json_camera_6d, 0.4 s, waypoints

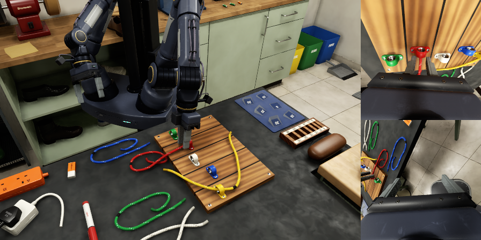R -344 -87 1058, 22 97 8, -83 14 54, 110. L 10 76 937, -7 91 41, 48 39 -79, 27. Camera 1558, -1 -77 -64
{"right": {"position": [-0.344, -0.087, 1.058], "rotation": [-0.516, 0.185, -0.837, -0.828, 0.142, 0.542], "gripper": 0.110}, "left": {"position": [0.010, 0.076, 0.937], "rotation": [0.874, -0.139, 0.466, 0.481, 0.388, -0.786], "gripper": 0.027}}

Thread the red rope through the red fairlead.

{"right": {"position": [-0.344, -0.087, 1.058], "rotation": [-0.515, 0.185, -0.837, -0.829, 0.142, 0.542], "gripper": 0.110}, "left": {"position": [0.012, 0.075, 0.936], "rotation": [0.873, -0.135, 0.469, 0.482, 0.391, -0.784], "gripper": 0.040}}
